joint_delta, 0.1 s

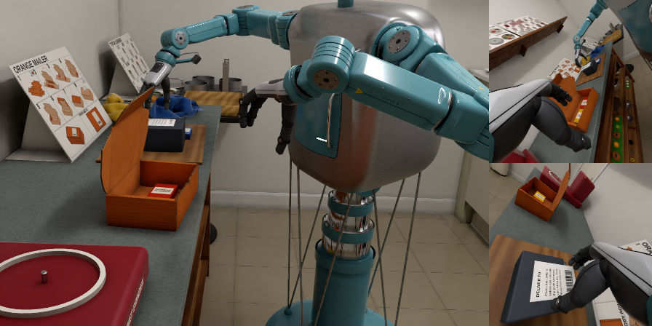R joints 84 95 -86 112 100 -44 -21, 429 -425 925, 0 0 -100, 85 52 0, 74, tips 15 2 124, 21 91 125, 4 91 125. L joints 43 72 -21 115 119 -68 -43, 423 251 1035, 8 -30 -95, -25 92 -31, 80, tips 15 0 124, 21 -95 125, 4 -94 125. Torso joints 272. Base. Camera 883 1099 1317, -42 -84 -33, -90 43 4

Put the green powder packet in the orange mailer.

R499503501354682425214500t500500500i500500500m500500500 L501499499500499499501500t500500500i500500500m500500500 B500500500
